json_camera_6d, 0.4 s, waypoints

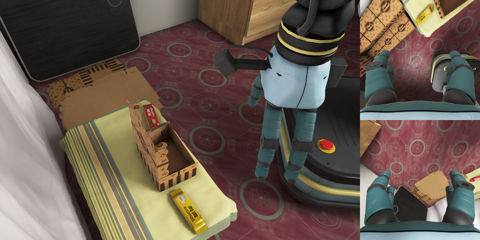R 127 -561 929, 0 68 74, -10 73 -67, 112, tips 19 -66 131, 19 66 131, -19 66 131, -19 -66 131. L 129 17 377, 0 68 74, 10 -73 67, 112, tips 19 66 131, 19 -66 131, -19 -66 131, -19 66 131. Camera 841, 0 -68 -74
{"right": {"position": [0.127, -0.561, 0.929], "rotation": [0.995, 0.077, -0.069, -0.103, 0.733, -0.673], "gripper": 0.112, "thumb": [0.019, -0.066, 0.131], "index": [0.019, 0.066, 0.131], "middle": [-0.019, 0.066, 0.131], "ring": [-0.019, -0.066, 0.131]}, "left": {"position": [0.129, 0.017, 0.377], "rotation": [-0.995, -0.076, 0.068, 0.102, -0.733, 0.673], "gripper": 0.112, "thumb": [0.019, 0.066, 0.131], "index": [0.019, -0.066, 0.131], "middle": [-0.019, -0.066, 0.131], "ring": [-0.019, 0.066, 0.131]}}

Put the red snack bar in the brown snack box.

{"right": {"position": [0.127, -0.554, 0.936], "rotation": [0.995, 0.077, -0.069, -0.103, 0.733, -0.673], "gripper": 0.112, "thumb": [0.019, -0.066, 0.131], "index": [0.019, 0.066, 0.131], "middle": [-0.019, 0.066, 0.131], "ring": [-0.019, -0.066, 0.131]}, "left": {"position": [0.129, 0.024, 0.384], "rotation": [-0.995, -0.076, 0.068, 0.102, -0.733, 0.673], "gripper": 0.112, "thumb": [0.019, 0.066, 0.131], "index": [0.019, -0.066, 0.131], "middle": [-0.019, -0.066, 0.131], "ring": [-0.019, 0.066, 0.131]}}
